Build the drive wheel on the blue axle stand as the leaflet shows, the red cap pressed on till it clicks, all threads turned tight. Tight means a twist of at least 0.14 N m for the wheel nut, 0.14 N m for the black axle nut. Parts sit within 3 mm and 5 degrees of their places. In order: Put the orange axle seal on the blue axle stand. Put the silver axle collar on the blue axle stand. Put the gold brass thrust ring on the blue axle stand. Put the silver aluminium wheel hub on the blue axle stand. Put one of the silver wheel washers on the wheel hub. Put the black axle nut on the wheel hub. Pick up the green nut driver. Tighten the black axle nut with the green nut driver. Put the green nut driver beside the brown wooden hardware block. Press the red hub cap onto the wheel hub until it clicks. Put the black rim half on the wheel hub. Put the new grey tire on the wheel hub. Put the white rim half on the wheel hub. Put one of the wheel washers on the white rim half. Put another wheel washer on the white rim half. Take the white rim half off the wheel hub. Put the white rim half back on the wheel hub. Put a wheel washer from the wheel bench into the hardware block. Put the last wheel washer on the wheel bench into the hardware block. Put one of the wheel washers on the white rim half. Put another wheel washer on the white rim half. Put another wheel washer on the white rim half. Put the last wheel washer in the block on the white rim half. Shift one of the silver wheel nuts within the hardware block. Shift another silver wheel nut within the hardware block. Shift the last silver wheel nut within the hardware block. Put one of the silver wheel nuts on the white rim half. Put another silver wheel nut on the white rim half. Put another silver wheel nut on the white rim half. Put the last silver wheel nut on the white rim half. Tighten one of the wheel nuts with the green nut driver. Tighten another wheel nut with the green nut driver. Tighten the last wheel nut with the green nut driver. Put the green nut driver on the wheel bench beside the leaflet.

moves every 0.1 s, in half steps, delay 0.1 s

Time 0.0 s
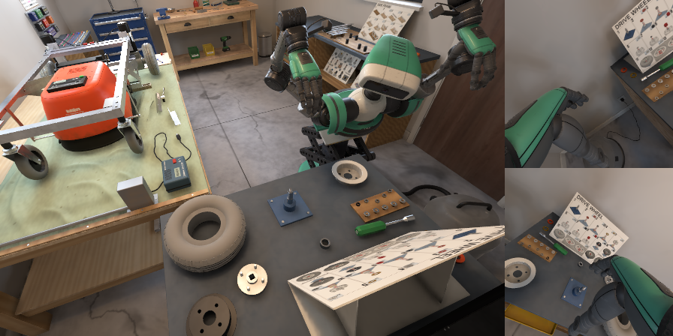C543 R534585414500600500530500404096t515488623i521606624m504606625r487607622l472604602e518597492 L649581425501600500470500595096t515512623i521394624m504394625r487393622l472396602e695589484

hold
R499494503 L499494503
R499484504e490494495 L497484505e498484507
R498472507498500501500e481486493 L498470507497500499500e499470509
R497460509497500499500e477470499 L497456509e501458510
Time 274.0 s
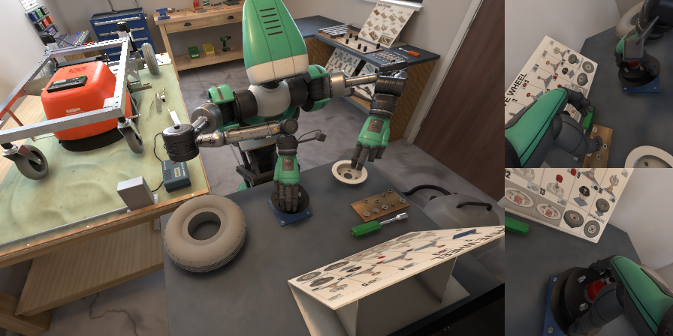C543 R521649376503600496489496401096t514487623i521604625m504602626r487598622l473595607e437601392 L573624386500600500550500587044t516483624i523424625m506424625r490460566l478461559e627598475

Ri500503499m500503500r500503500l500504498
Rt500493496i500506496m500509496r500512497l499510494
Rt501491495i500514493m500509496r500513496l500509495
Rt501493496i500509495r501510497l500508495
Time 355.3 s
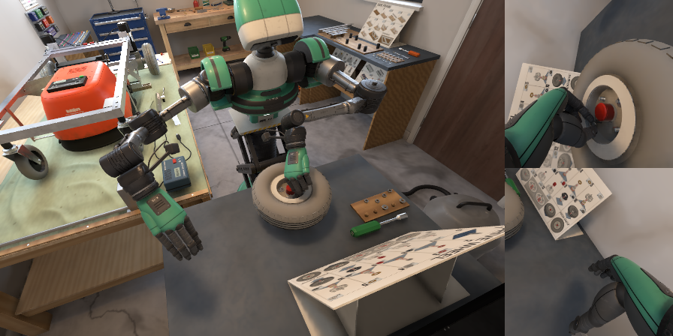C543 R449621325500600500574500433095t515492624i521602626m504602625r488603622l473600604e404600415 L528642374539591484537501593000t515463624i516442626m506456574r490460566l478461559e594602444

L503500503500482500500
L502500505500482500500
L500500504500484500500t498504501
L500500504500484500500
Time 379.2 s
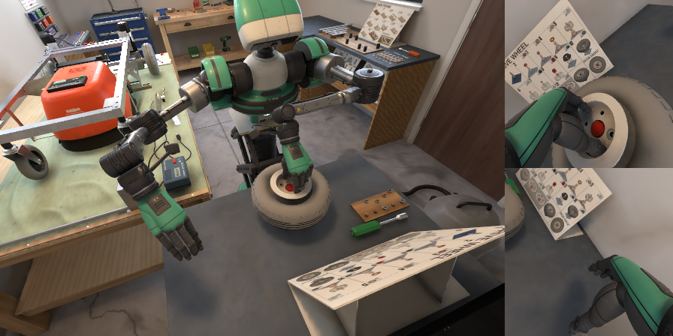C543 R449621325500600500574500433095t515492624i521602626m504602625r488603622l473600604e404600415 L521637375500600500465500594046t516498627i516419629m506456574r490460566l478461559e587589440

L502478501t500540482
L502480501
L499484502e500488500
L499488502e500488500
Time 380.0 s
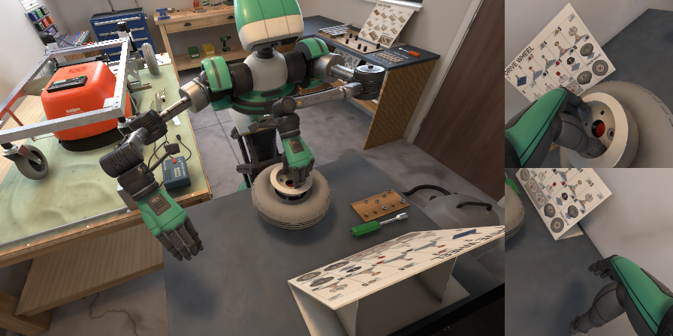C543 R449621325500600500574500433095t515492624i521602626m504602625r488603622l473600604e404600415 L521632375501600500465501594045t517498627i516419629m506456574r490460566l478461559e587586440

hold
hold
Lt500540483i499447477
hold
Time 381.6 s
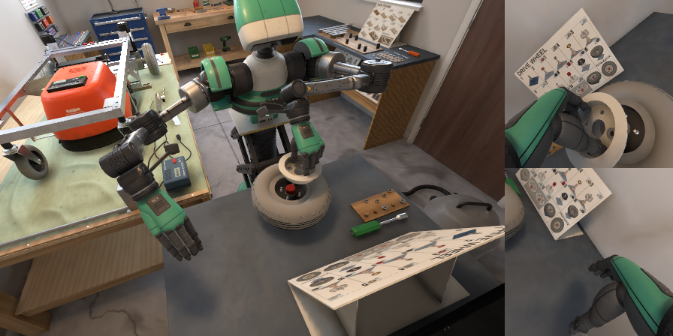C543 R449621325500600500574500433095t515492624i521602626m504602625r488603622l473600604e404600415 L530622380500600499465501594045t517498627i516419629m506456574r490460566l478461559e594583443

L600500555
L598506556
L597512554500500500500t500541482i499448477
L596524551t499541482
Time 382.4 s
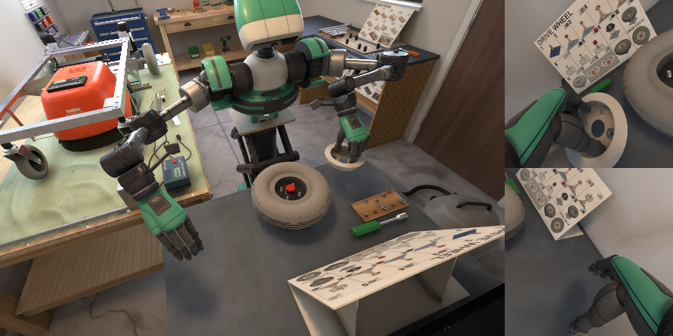C543 R449621325500600500574500433095t515492624i521602626m504602625r488603622l473600604e404600415 L569632399500600498465502594045t516497627i516418629m506456574r490460566l478461559e624589477

L556588531t498542481e519530572
L551590529e512528562
L546588525t499543481e508524552
L535576520
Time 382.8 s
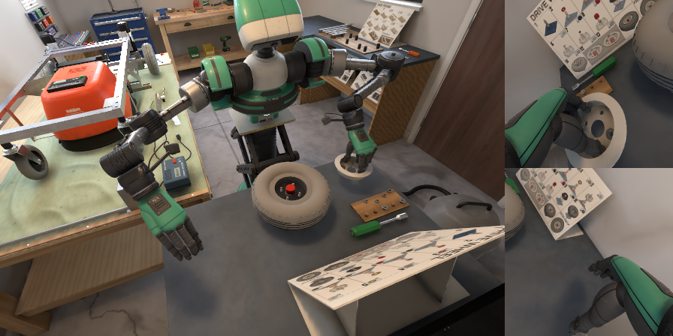C543 R449621325500600500574500433095t515492624i521602626m504602625r488603622l473600604e404600415 L581651405501600498465503594045t515498627i516419629m506456574r490460566l478461559e629596492

L517562510
L505544502t501542481i500448477
L500528500
L497516501
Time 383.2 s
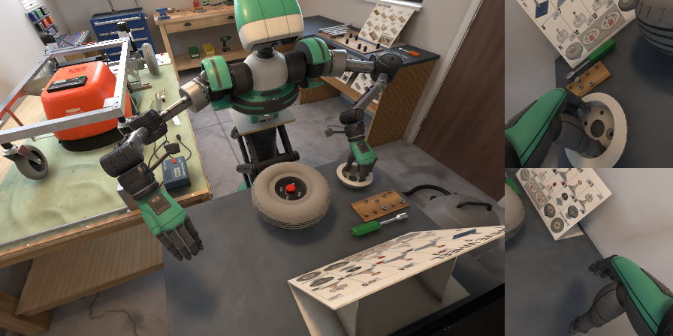C543 R449621325500600500574500433095t515492624i521602626m504602625r488603622l473600604e404600415 L585663407501600498465502594045t516498627i516419629m506456574r490460566l478461559e629600496

Lt501542481
L499502502500500500500
hold
Lt500542481
hold
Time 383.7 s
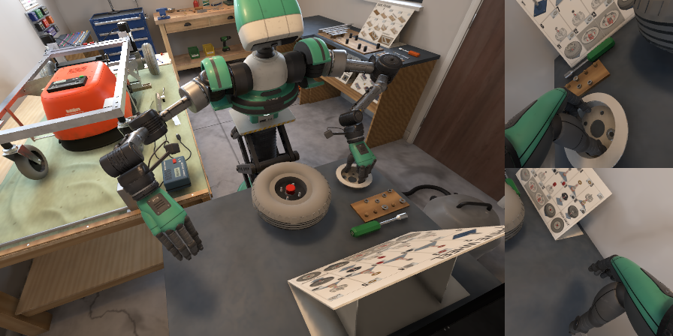C543 R449621325500600500574500433095t515492624i521602626m504602625r488603622l473600604e404600415 L584664407501600497465503594045t516498627i516419629m506456574r490460566l478461559e629600496

hold
hold
hold
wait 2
Lt500541481
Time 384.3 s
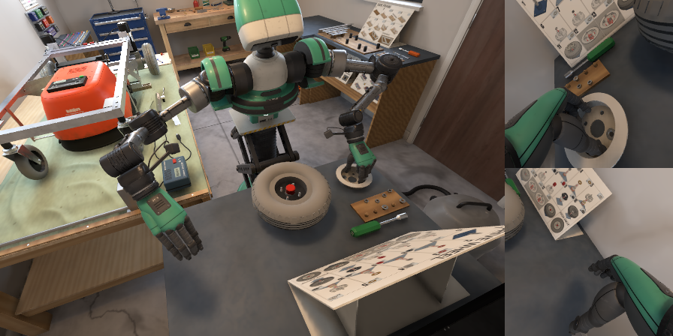C543 R449621325500600500574500433095t515492624i521602626m504602625r488603622l473600604e404600415 L584664407501600497465503594045t516498627i516419629m506456574r490460566l478461559e629600496

Lt499521493i499470492
L499502502t499510497i499482496
Lt499508497i499486496
L499500502t499509498i499486497
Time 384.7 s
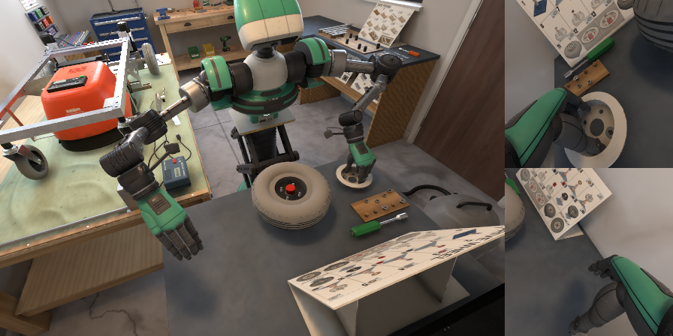C543 R449621325500600500574500433095t515492624i521602626m504602625r488603622l473600604e404600415 L584664407501600497465503594044t515494627i516415629m506456574r490460566l478461559e629600496

L498500504t499506498i499488497
L500498504t500505498i500491498
L500498504i500492498
L498498504t499504498i500495498
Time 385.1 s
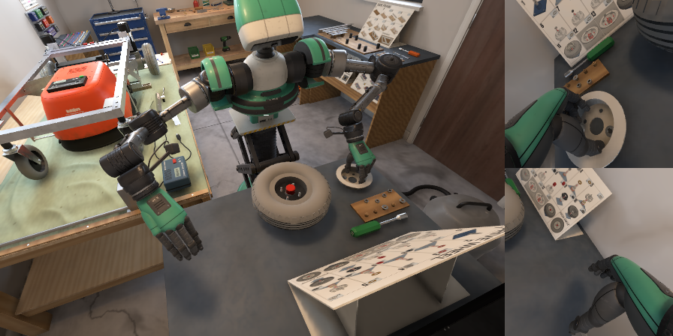C543 R449621325500600500574500433095t515492624i521602626m504602625r488603622l473600604e404600415 L584664407501600498465503594039t516490625i515415627m506456574r490460566l478461559e629600496

Lt499499499i500497499
Lt499497500i500500499
L499498502t499496500i500503499
hold
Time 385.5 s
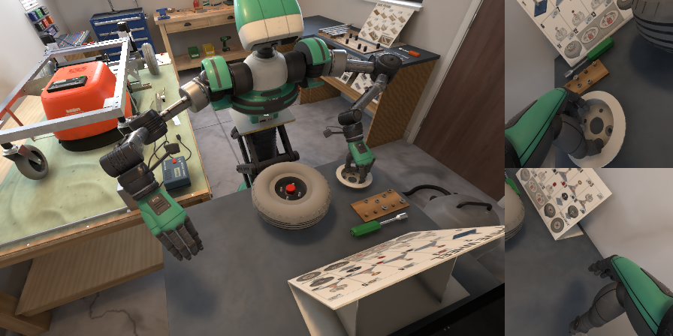C543 R449621325500600500574500433095t515492624i521602626m504602625r488603622l473600604e404600415 L584664408501600497465503594036t515487624i515415626m506456574r490460566l478461559e629600497

L502498501t500497500i500505500
L508498501501504492500t500497500i500505500
L514498502505508485500t500497500i500505500
L518500504505512483500t500497500i500505500
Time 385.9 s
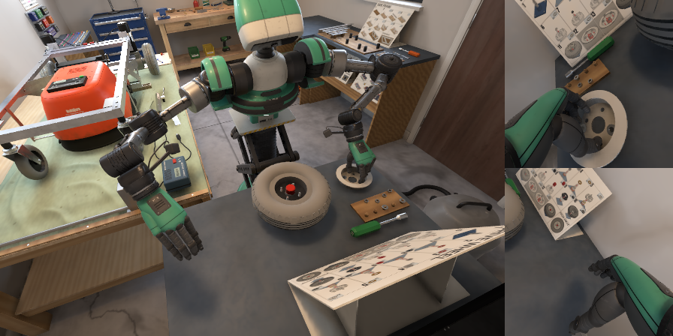C543 R449621325500600500574500433095t515492624i521602626m504602625r488603622l473600604e404600415 L585664408505600498467503594029t515483624i515421625m506456574r490460566l478461559e629600497

L518500504505512483500t500496500i500505500
L518500504504512482500t500496500i500504500
L517498505504512480500t500496500i500504500
L517500505504512482500t500496500i500504500
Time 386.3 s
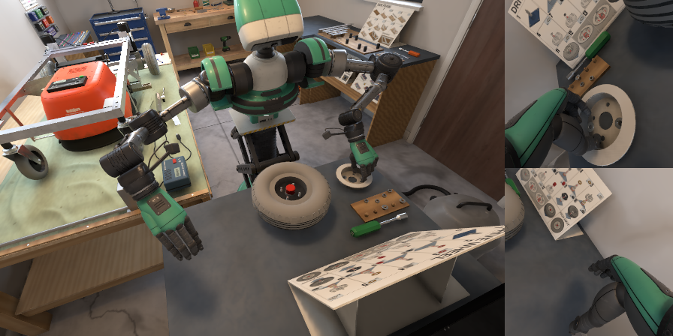C543 R449621325500600500574500433095t515492624i521602626m504602625r488603622l473600604e404600415 L589664409517598500476504597022t515478624i515427625m506456574r490460566l478461559e629600497

L515500505503510484500t500496500i500504500
L510500502t500496500i500504500
Lt499496500i499503500
Lt499496500i499504500
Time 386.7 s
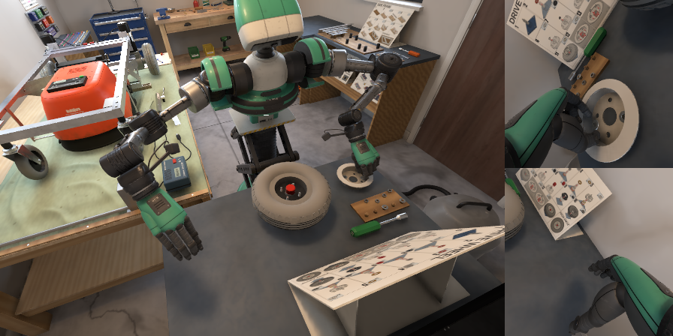C543 R449621325500600500574500433095t515492624i521602626m504602625r488603622l473600604e404600415 L592664409526596500482505598014t516473624i516432625m506456574r490460566l478461559e630600497

Lt500496500i500504500
Lt500496500i500504500
Lt500495500i500504500
Lt500495500i500504500
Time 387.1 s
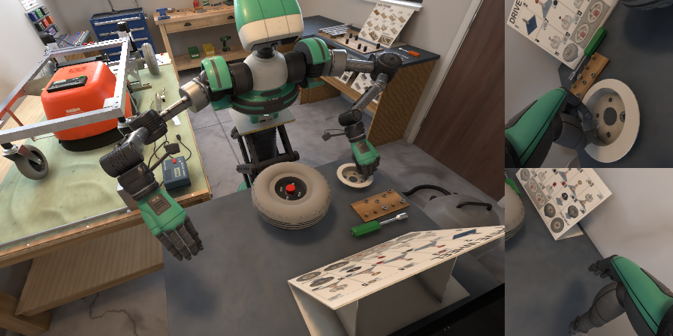C543 R449621325500600500574500433095t515492624i521602626m504602625r488603622l473600604e404600415 L592664409526597500482505598007t515468625i515436625m506456574r490460566l478461559e630600497

Lt500495500i501505500
Lt500495500i501505500
Lt500495500i501505500
Lt500495500i500505500
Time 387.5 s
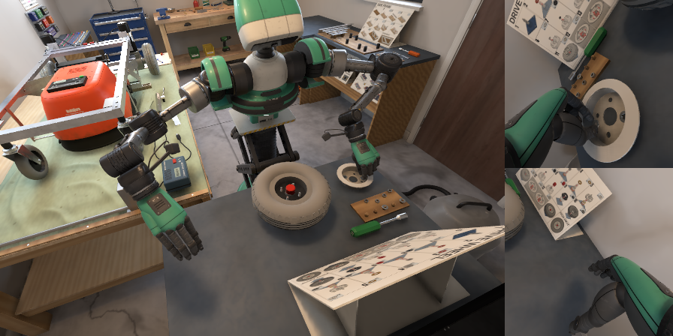C543 R449621325500600500574500433095t515492624i521602626m504602625r488603622l473600604e404600415 L592664409526597500482505598000t515462625i516442625m506456574r490460566l478461559e630600497

Lt500495500i500505500
L502500501500504500500i501505500
L504500500503508499500t500495498i501505498
L505502498503510499500t502481492i504519492m500500498r500500498l500500498
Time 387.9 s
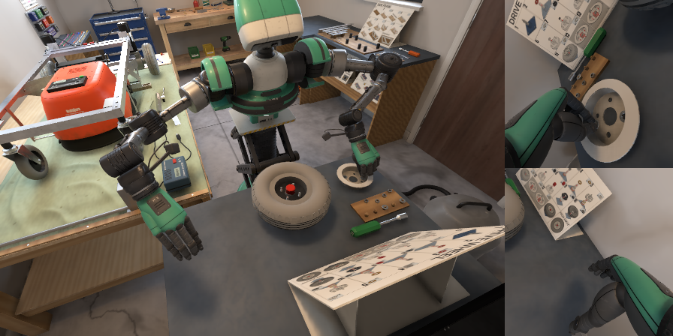C543 R449621325500600500574500433095t515492624i521602626m504602625r488603622l473600604e404600415 L592664409526597500484505599000t515458625i517446626m506456574r490460566l478461559e630600498

L505502498500510500500t501483493i502516493m500500497r500500497l501500497
L503504499500508500500t500493498i501506498m500500497r500500497l501499497
L503506499500506500500t501496499i501503499m500500497r500500497l501499497
L500506500500504500500t501496498m500500497r500500497
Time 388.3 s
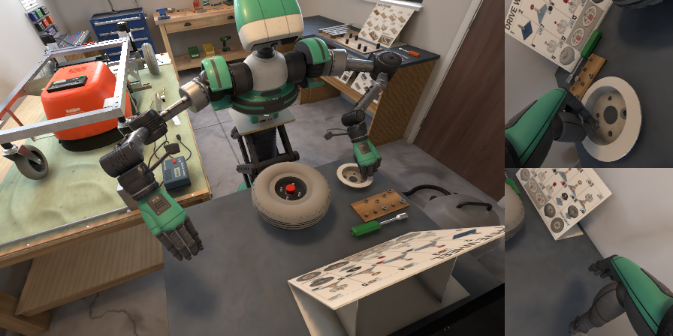C543 R449621325500600500574500433095t515492624i521602626m504602625r488603622l473600604e404600415 L593664409527596499490504599000t514457624i516447625m506456571r490460563l479460556e630599499

L502504501t501496498m500500497l500500498
Lr500499498l500500499
L500504500t502487495i502514495r500499500
Lt504474488i505526487r500499499
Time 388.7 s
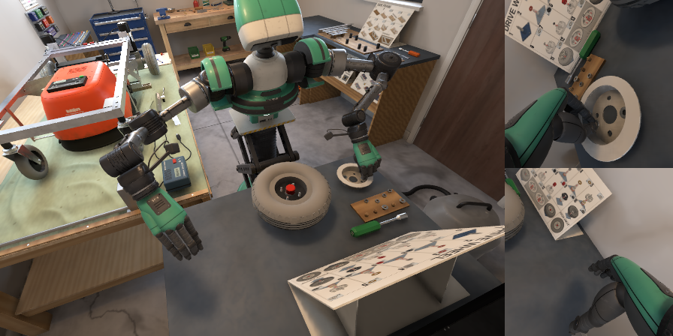C543 R449621325500600500574500433095t515492624i521602626m504602625r488603622l473600604e404600415 L593665409527596498491504600000t514457624i517446626m506456568r490459560l479460554e630599500

Lt505466482i507533480m500499498r500499498l500499499
Lm500500497l500499498
L500500500t506470484i507531482m500500497r500499498
L496500500t506477489i505524488m500500497r499499498l500499498
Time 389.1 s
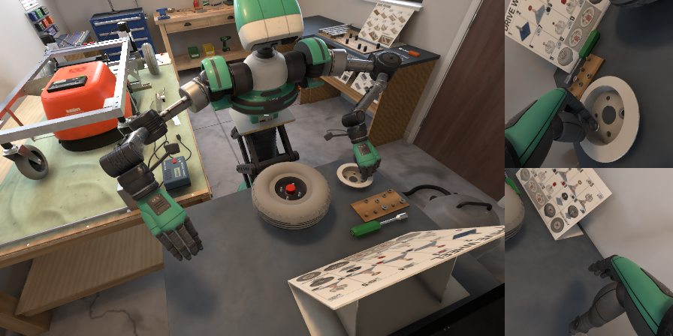C543 R449621325500600500574500433095t515492624i521602626m504602625r488603622l473600604e404600415 L593665409527596499491504600000t512455623i517448625m506456566r490458558l478459553e630599499

L492500499t505485494i503516493r499499497l500499498
L487500499t505484494i503517493m500499498
L487500499t505482493i504519492r500499499e500494489
L486500498t505479491i504521490
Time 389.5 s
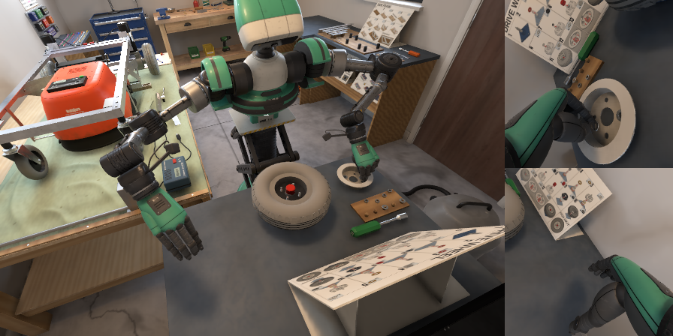C543 R449621325500600500574500433095t515492624i521602626m504602625r488603622l473600604e404600415 L592665408527596498491504600000t513455624i517447626m506455563r490457556l478458551e630600498

L486500498t505477490i504524488
L486500498
L486500496t506474487i505527486
L486500496
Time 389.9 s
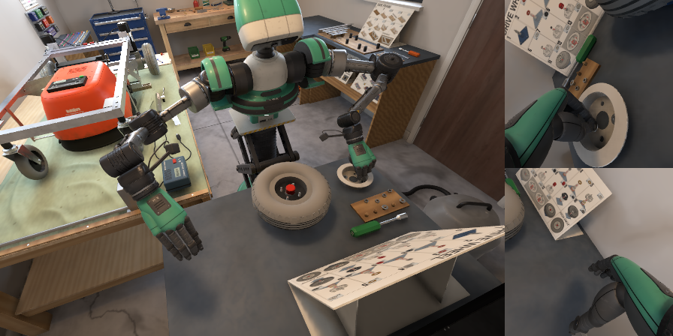C543 R449621325500600500574500433095t515492624i521602626m504602625r488603622l473600604e404600415 L589665408527596499491504600000t512455623i517448625m506455562r490457556l478458551e629599496

L490500498t505482492i503519491
L489502500t505486495i502516493
L489502500
L490502498t506485494i503517493
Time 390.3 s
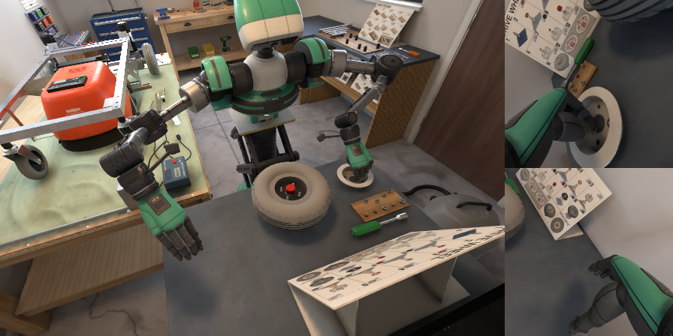C543 R449621325500600500574500433095t515492624i521602626m504602625r488603622l473600604e404600415 L586666408527596499491504600000t511455624i517447626m506455562r490457556l478458551e629600494

L492502499t506480491i504521490
L494500499t506476489i505524488
L494500499t507474487i506528485
L496500500t508471485i506530483
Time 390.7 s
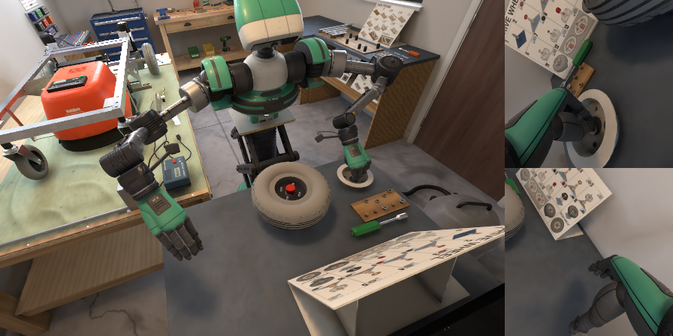C543 R449621325500600500574500433095t515492624i521602626m504602625r488603622l473600604e404600415 L585666408527596499491504600000t510454623i517448625m506455562r490457556l478458551e629600492

L497500501t509469483i507532481
Lt509471484i507530482
Lt508482491i504518491m500499498r500499498l500499498
Lt507495498i501500500m500499498
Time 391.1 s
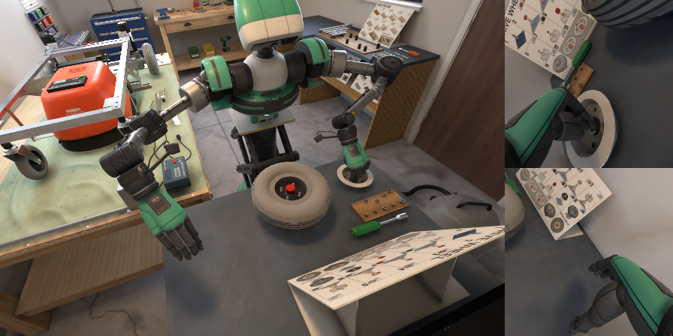C543 R449621325500600500574500433095t515492624i521602626m504602625r488603622l473600604e404600415 L584666408527596499491504600000t509446620i519462619m506454562r490457556l478458551e629601492

Lt506501502i501495502
L500496500t505504502i501493502m500501501r500501501l500501501
L500490500t503511503i499489503m500502506r500501504l501503505
L500488500t503518504i499484504m500503508r500503508l501503506
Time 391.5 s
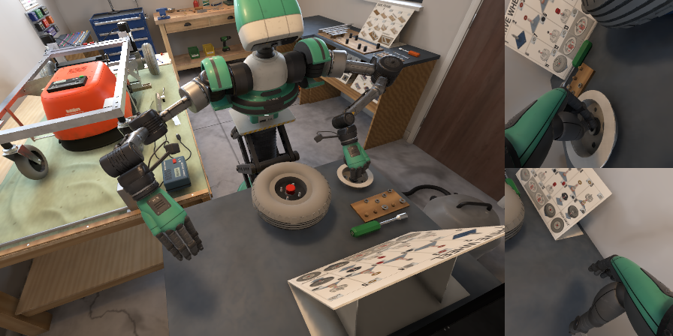C543 R449621325500600500574500433095t515492624i521602626m504602625r488603622l473600604e404600415 L584666408527596499491504600000t510448621i520457621m506454561r490457555l478458550e629601492

L500488500t503518504i499483505m500502508l501502509
L500490500m500500506
L500492500m500500506r500500502
L500494500t501502500i499499500r500500502
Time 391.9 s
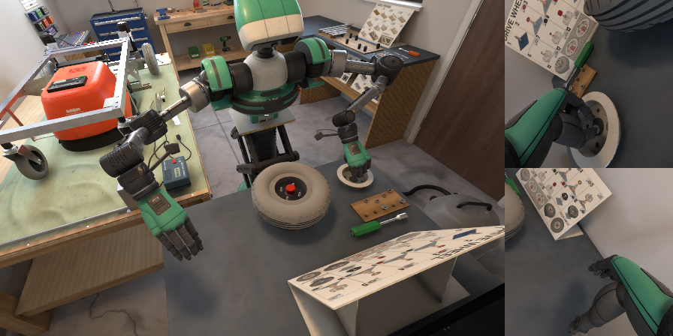C543 R449621325500600500574500433095t515492624i521602626m504602625r488603622l473600604e404600415 L584663407527596499491504600003t512466624i519440626m506456571r490459562l478461559e629600492

Lt501500500r500500502
Lr500500502
Lt501500500i498501500r500500502
hold
Lt501500500
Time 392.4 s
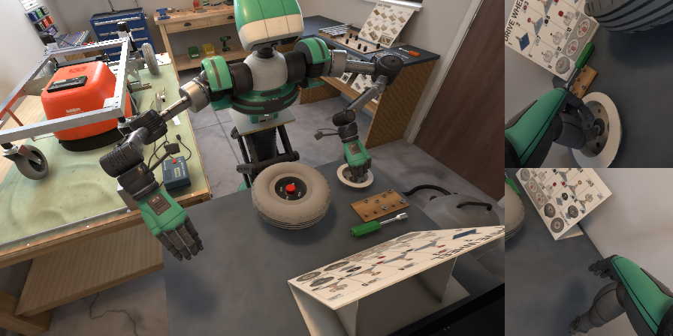C543 R449621325500600500574500433095t515492624i521602626m504602625r488603622l473600604e404600415 L584663407527596499491504600003t513466624i517440626m506456574r490460565l479460560e629600492

Lt501499500
Lt501499500i499500500
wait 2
L504500500494506504500
L507500499490510509500
L511502500484514511500
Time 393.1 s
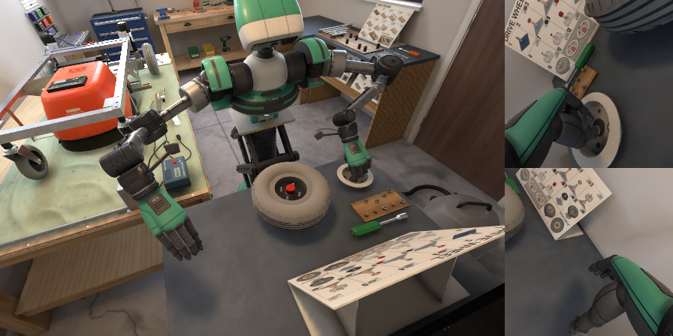C543 R449621325500600500574500433095t515492624i521602626m504602625r488603622l473600604e404600415 L584663407526597497493505600002t515466624i516440626m506456574r490460566l479460560e629600493

L512502499484516512500
L510502498484514512500
L508502497487510510500
L504504500493506506500
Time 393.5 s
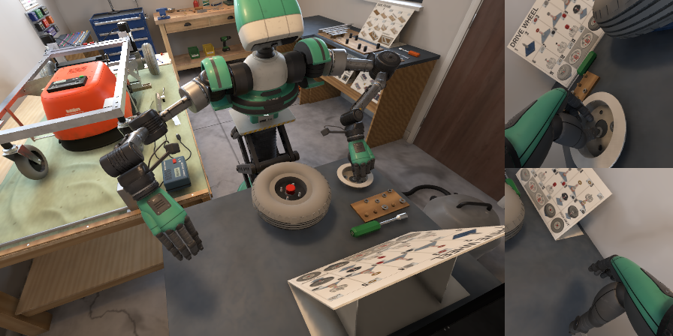C543 R449621325500600500574500433095t515492624i521602626m504602625r488603622l473600604e404600415 L586664406516598485502515599002t515466624i516440626m506456574r490460566l479460560e630599503

L502508501
L500506500
L498506499
L499504497
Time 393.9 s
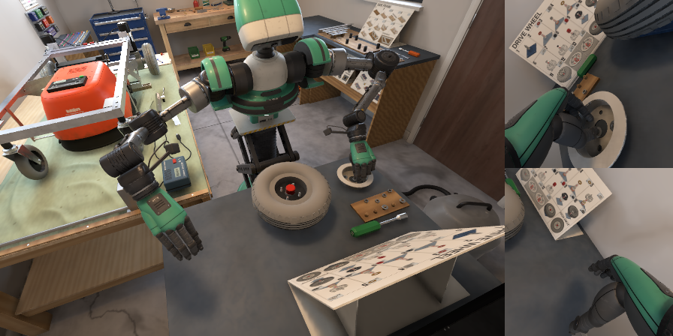C543 R449621325500600500574500433095t515492624i521602626m504602625r488603622l473600604e404600415 L586665406513597482504518598002t515465624i516440626m506456574r490460566l479460560e630599505

L497504497
L496504494
L496504494t501502501
L498502495t501501500
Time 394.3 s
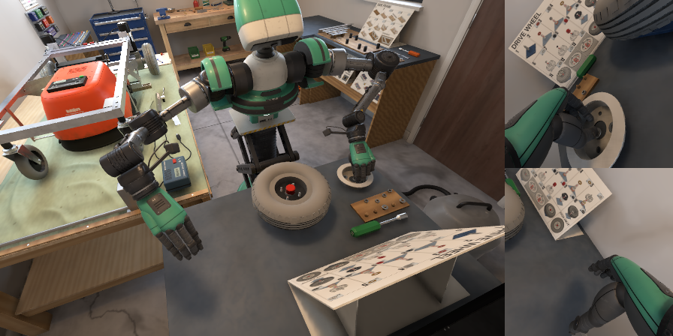C543 R449621325500600500574500433095t515492624i521602626m504602625r488603622l473600604e404600415 L586665405513597482504518598002t514465624i516440626m506456574r490460566l479460560e630600504

hold
L500498500
L500494500
L498486499499504506500
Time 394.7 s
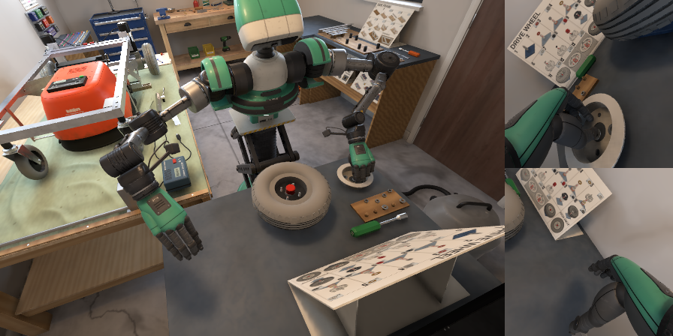C543 R449621325500600500574500433095t515492624i521602626m504602625r488603622l473600604e404600415 L585665405513597482504518598003t515466624i516440626m506456574r490460566l479460560e630600503

L497482503501510513500
L492486508500516520500
L486494511500520524500
L482498512501522527500
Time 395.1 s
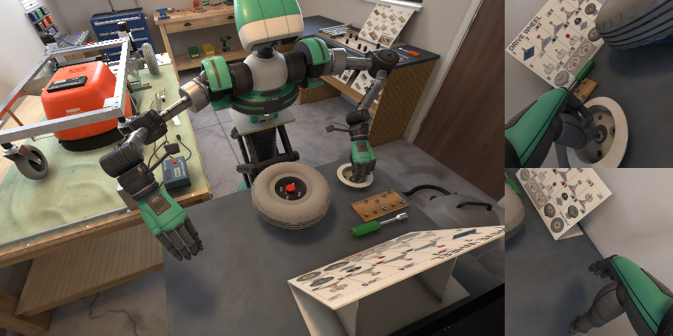C543 R449621325500600500574500433095t515492624i521602626m504602625r488603622l473600604e404600415 L584663405504598482509518598003t515466624i516440626m506456574r490460566l479460560e630598507

L482498512503524528500
L485498509503520523500
L489500506503516519500
L492498503
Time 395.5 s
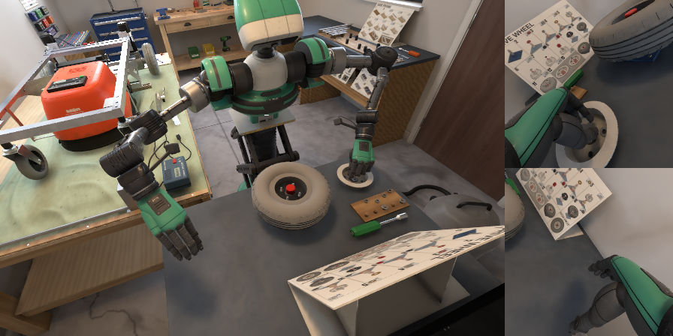C543 R449621325500600500574500433095t515492624i521602626m504602625r488603622l473600604e404600415 L580662408483597485520518596003t515466624i516440626m506456574r490460566l479460560e630597511

hold
L499500502
hold
hold
L497504501502500501500
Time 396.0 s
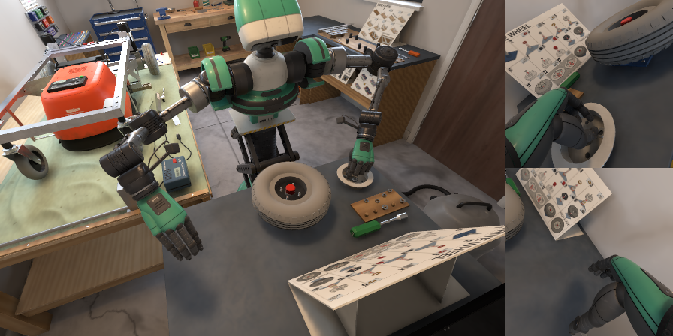C543 R449621325500600500574500433095t515492624i521602626m504602625r488603622l473600604e404600415 L579662408479597487523518596003t515466624i516440626m506456574r490460566l479460560e630597511

L493508501
L493510501
L493510501
L497508501
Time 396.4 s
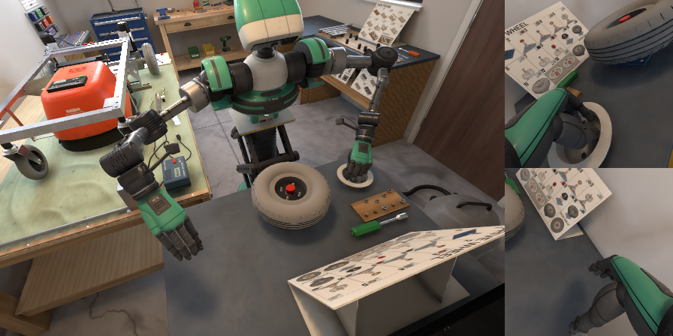C543 R449621325500600500574500433095t515492624i521602626m504602625r488603622l473600604e404600415 L578664409478597487523518596003t515466624i516440626m506456574r490460566l479460560e630597510

L497506501
L502506501
L505504498
L509504495
